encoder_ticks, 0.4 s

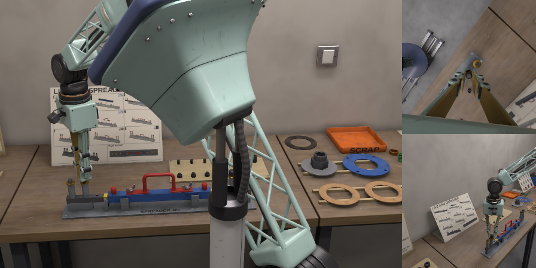R joints -13 32 95 1 54 -80, 797 176 138, 0 1 -100, 100 5 0, 20. Torso joints 17. Base. Camera -490 549 869, 77 -48 -42, -53 -85 0
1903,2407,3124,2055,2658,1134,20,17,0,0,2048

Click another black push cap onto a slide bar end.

1903,2415,3132,2053,2641,1136,0,17,0,0,2048
